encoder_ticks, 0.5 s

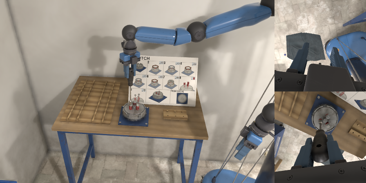R joints -1 63 33 0 -97 -120, 740 -199 289, 0 0 -100, -85 -53 0, 31. L joints 0 -37 138 0 -80 -29, 286 215 144, 34 0 -94, -45 -88 -16, 50. Torso joints 830. Base. Camera 748 906 920, -3 -83 -56, -100 4 1
2032,2766,2429,2047,950,679,31,2045,1626,3613,2047,1132,1721,50,830,0,0,2048

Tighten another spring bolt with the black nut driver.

2031,2740,2484,2046,921,1433,22,2046,1625,3613,2047,1133,1721,50,830,0,0,2048
